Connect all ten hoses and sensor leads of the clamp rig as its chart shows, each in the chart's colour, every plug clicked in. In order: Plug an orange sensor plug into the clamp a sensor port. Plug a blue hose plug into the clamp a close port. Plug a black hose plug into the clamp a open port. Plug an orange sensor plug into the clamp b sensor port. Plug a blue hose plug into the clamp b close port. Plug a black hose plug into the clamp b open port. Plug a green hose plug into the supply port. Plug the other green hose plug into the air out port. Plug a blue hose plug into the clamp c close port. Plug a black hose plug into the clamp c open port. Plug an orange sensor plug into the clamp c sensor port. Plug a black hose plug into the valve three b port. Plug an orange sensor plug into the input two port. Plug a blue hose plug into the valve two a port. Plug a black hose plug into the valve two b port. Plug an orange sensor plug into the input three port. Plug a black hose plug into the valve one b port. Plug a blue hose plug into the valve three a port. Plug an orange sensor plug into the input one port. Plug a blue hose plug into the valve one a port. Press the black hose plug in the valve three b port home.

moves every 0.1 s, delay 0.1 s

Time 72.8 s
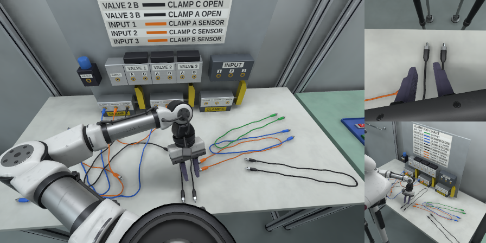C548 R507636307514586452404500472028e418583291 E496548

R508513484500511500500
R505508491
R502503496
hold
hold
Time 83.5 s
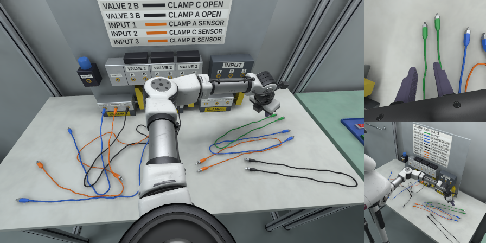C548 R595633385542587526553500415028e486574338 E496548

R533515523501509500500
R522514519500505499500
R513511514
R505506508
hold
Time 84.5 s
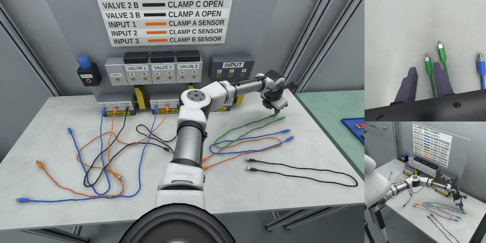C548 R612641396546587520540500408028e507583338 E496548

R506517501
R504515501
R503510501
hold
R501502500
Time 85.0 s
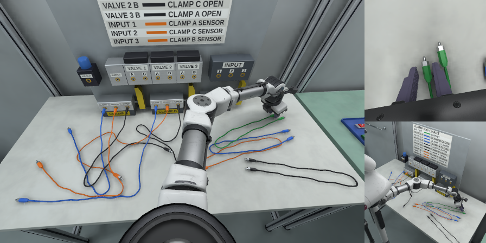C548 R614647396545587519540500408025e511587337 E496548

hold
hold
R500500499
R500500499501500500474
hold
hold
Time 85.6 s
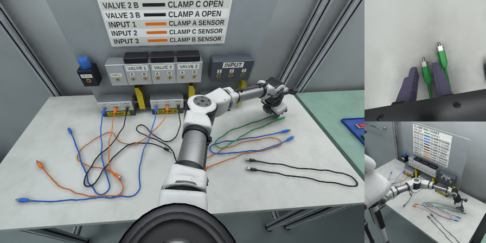C548 R615648396546587520540500408025e511587337 E496548

hold
hold
hold
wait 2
R499490497e496492501
R497479493e489484502
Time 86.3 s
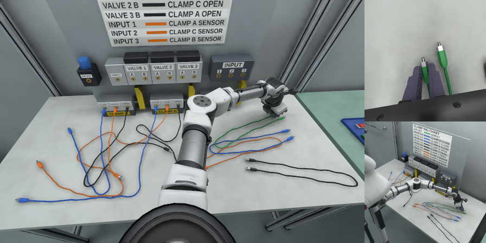C548 R615648396546587520540501408012e511587337 E496548

R488465487500498499500e477476505
R478459482499496500500e466473505
R463459479499493500500e451468502
R452467477499490500500e442472498
R442473480499488500500e439473494
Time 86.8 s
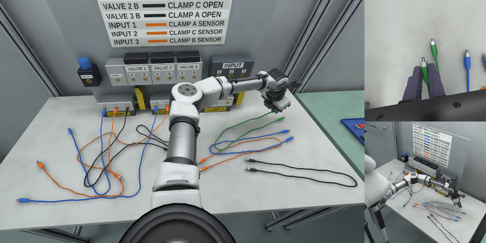C548 R607633389545587523544500410012e498576339 E496548

R437478485499487500500e438478489
R434483491499487500500e441480485
R433485494499487500500e443482481
R433485495499487500500e447483478
R433485496500487500500e448484474
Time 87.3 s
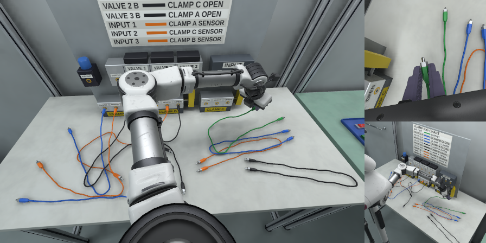C548 R576622382539586532563500422012e468565333 E496548

R433485496500486500500e449485470
R432485496499486500500e451487467
R432484496499486500500e453489464
R432484496500487500500e457487461
R432485496500487501500e460489459
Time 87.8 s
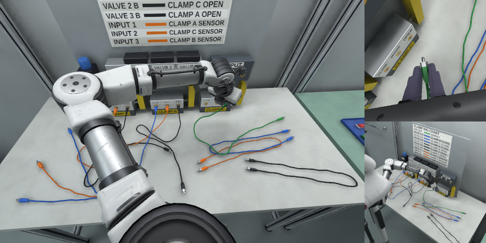C548 R542615380531586540579500439012e442558317 E496548

R433485496500487501500e463492458
R433486496499486500500e467493457
R432485496499486500500e470494456
R432485496500487500500e473494454
R433485495500487500500e477495455
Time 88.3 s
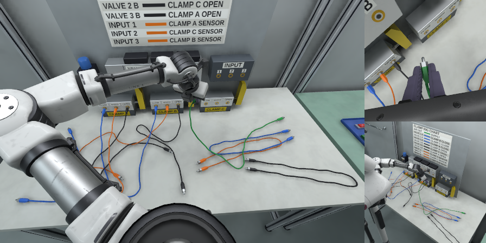C548 R508607378521587545591500459012e424554296 E496548

R433486495500487500500e480495455
R433485495500486500500e484497458
R432485496500486501500e486498460
R432486496499487501500e489498463
R432486496499487500500e492498467
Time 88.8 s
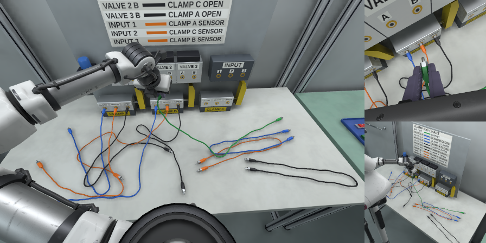C548 R475600375510586549598500481012e414552274 E496548

R433487497500487500500e494499471
R434489503500487500500e496501480
R437493510500488501500e498502491
R451499521500491501500e500504507
R467504529500495501500e502505519
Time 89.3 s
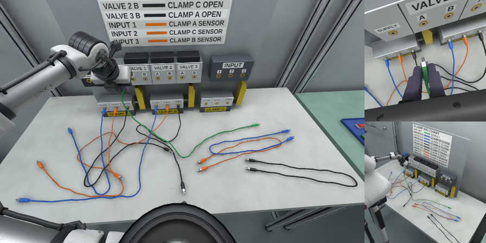C548 R441594376499587550600499503012e411552262 E496548

R484507529e503506523
R493507523e504503521
R499504514e502503512
Re501501505
hold
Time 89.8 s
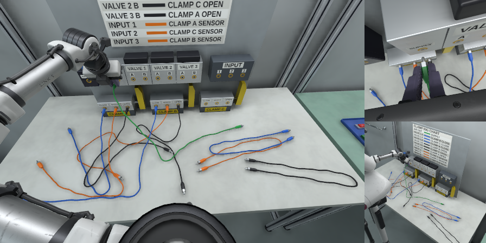C548 R432596387496587549600500507012e413554271 E496548

hold
hold
R501500503
R501500506
R501501507
R500501507
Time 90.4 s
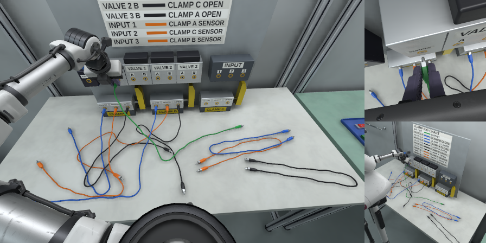C548 R432596388496587550600500507012e413555272 E496548

R500500506
R499499507501500500500
R499499508
R499500510
R499500512502500501500
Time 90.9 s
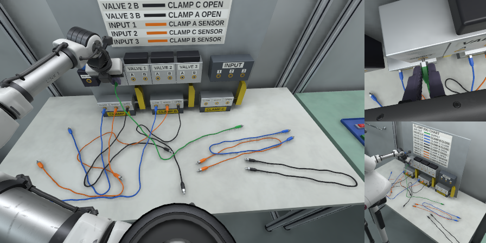C548 R432596391497587549600500507012e413556275 E496548

R499500514503500501500
R499501512
hold
hold
hold
R500500504
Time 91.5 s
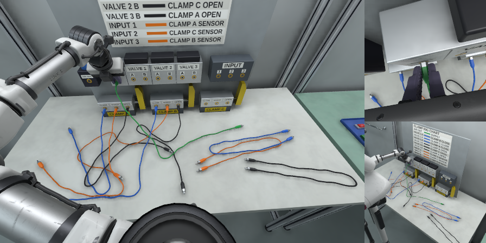C548 R432597393496587549600500507012e414556277 E496548

R500500499e498497491
R500500498
hold
hold
R501500499500500500516
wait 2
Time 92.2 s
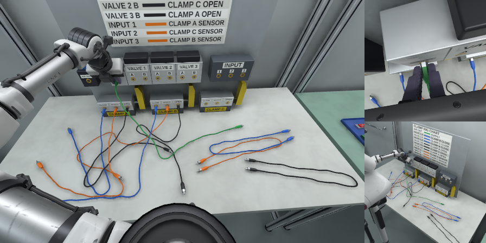C548 R432597392496586551600501507012e414555274 E496548

R500500498
hold
hold
R501499499
R501494492
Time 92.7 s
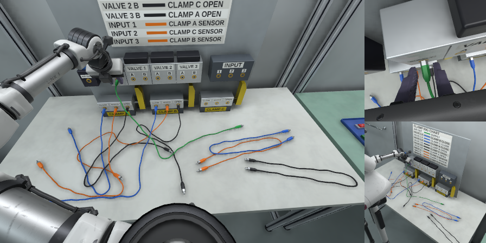C548 R432597392496586551600501507028e413555274 E496548

R503487484
R510481473500502500500
R522480467500505500500e497488474
R541491472500510500500e498493482
R557506482500516500500e499501497
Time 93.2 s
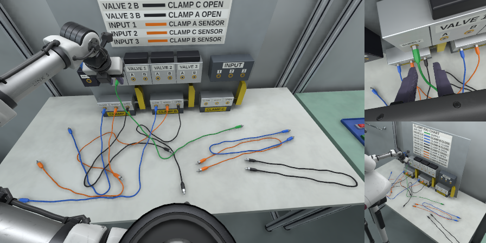C548 R438590381498586552600501503028e412552266 E496548

R566519492499519499500e500509512
R566523497499520499500e501512520
R566525499499520500500e503512526
R566525500500520500500e505512529
R565525500500519500500e508512533
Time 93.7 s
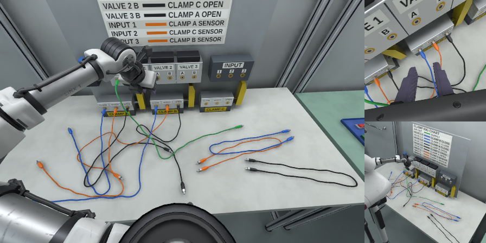C548 R470599378514586549596501471028e413555271 E496548

R565525500500519499500e510514535
R565525499499520499500e512514537
R564525499500520500500e515513538
R564525499500519500500e519515541
R564526499500519500500e522518542
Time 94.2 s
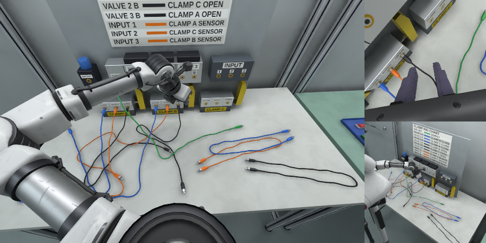C548 R502612377530586541580501441028e418561289 E496548

R564525499500519500500e526516542
R563526499500520500500e529517541
R563526499500520500500e532519540
R563526499500519500500e536518539
R561527498500518500500e538519536
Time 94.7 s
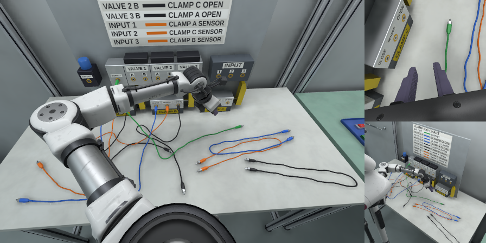C548 R534625377541587528556500417028e432570310 E496548

R558526498500518500500
R551525499500515500500e536518528
R542523500500511500500e532516521
R530520500500506500500e523510514
R520516499
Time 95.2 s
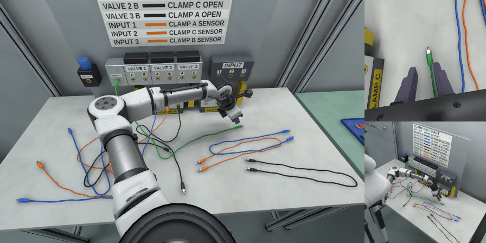C548 R560638377547587516533500406028e451579326 E496548

R510508500
hold
hold
hold
hold
R502505500500501500500
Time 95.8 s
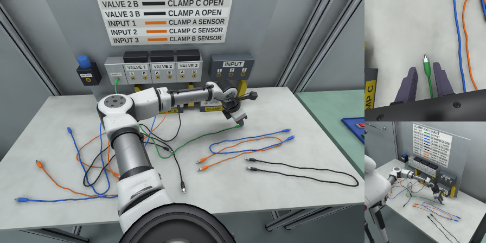C548 R564639377547587516532500405028e455580328 E496548

R504511500500502500500
R505517501500502500500
R505518501500502500500
R504515501
R503510501
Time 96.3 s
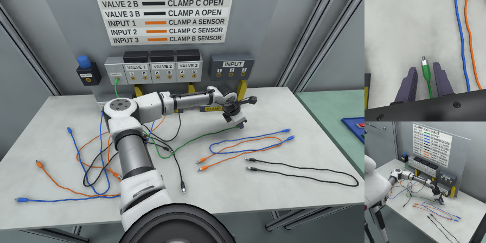C548 R566646377547587514529500404028e457584329 E496548

R501505500
R500502500
hold
R500500500500500500472
hold
hold
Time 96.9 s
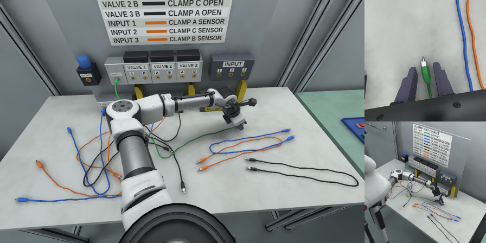C548 R566648377547587514529500404028e458585329 E496548

hold
hold
hold
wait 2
R499489500e499493500
R496477500e494486498
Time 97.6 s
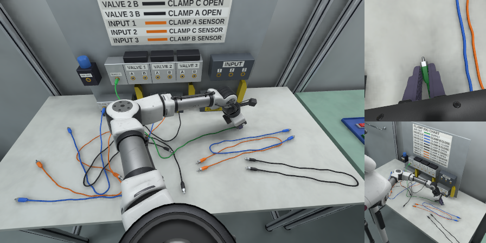C548 R566648377547587514529500404012e458585329 E496548

R485463500500497500500e486478494
R473456500500494500500
R457456500500489499500e465473479
R445463499500486500500e456476470
R437472498500484500500e454479464
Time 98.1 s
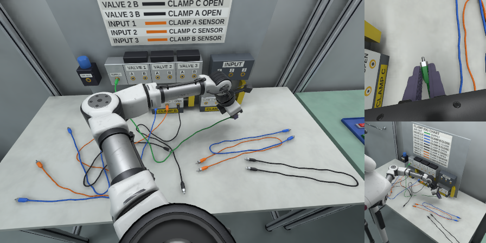C548 R553630377546587520540500408012e449576324 E496548

R434478498499484500500e457484461
R432480498499484500500e457485456
R431481498500484500500e462488455
R431481498500483500500e465489453
R432482498499483500500e470488453
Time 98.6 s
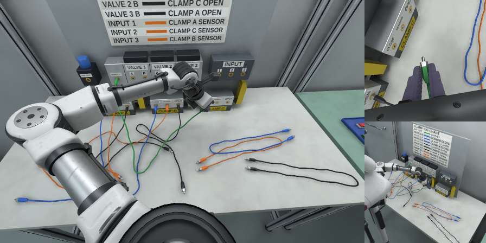C548 R520618376539586532563500423012e427567304 E496548

R432482497499484500500e474490453
R431481497500484501500e478491454
R431481497500483501500e482492456
R431482498500483501500e485492457
R431482498500484500500e489492460
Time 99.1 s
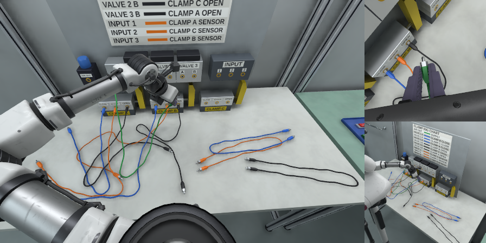C548 R486608374528587541583500444012e414562281 E496548

R431482498500484500500e491493462
R431481497500483500500e493495465
R431482496499483500500e496494471
R431482496499484500500e497494473
R431483497500484501500e499492478
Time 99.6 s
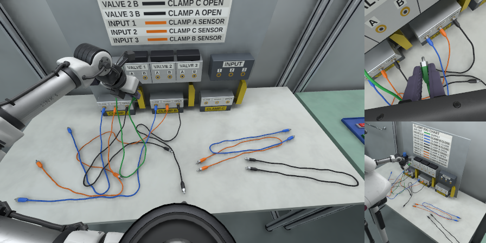C548 R451599372516587547595499470012e410559262 E496548

R430485497500483501500e500492481
R430487499500483501500e500495486
R430490503500483500500e500498495
R434494510500485500500e501498506
R447501520500488501500
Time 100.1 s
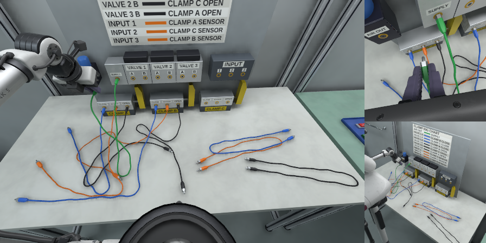C548 R416592373502587550600499498012e409557254 E496548

R464507528500492501500
R482510530
R493510524
R499505514
hold
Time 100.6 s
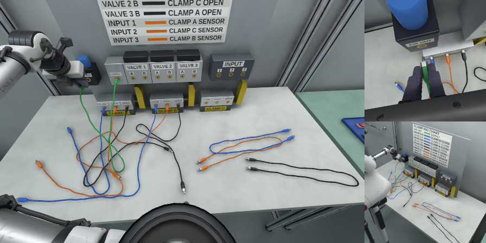C548 R403595384497587549600500507012e410559265 E496548

R501500501
hold
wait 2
R501500504
R501500508e501497508
R501500509
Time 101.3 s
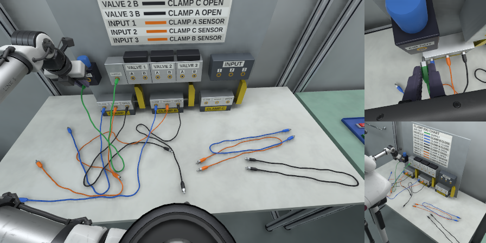C548 R403595385497587550600500507012e410559267 E496548

R500500507500500501500
R500501506
R499500507
R500500508
R499500509
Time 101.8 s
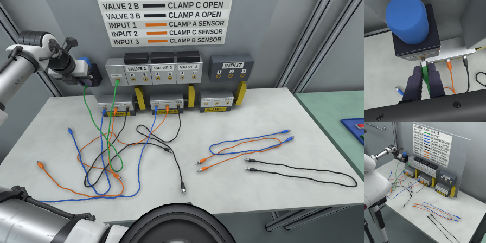C548 R403597389496587549600501507012e411560271 E496548

R499501512502500500500
R499501514503500500500
R499501513
hold
hold
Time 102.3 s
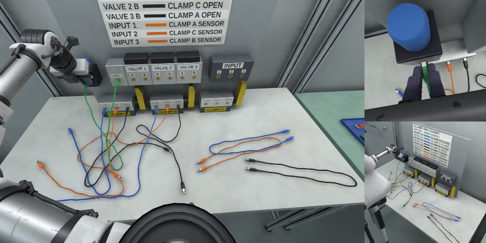C548 R403597391497587549600500507012e412561274 E496548

hold
R500501504
R500501499
R501501498
hold
hold
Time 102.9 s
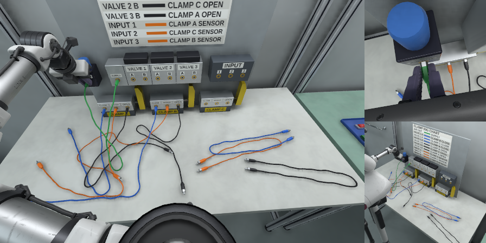C548 R403597390496586551600500507012e411561271 E496548

R501500498500501500516
hold
hold
R501500498
hold
hold
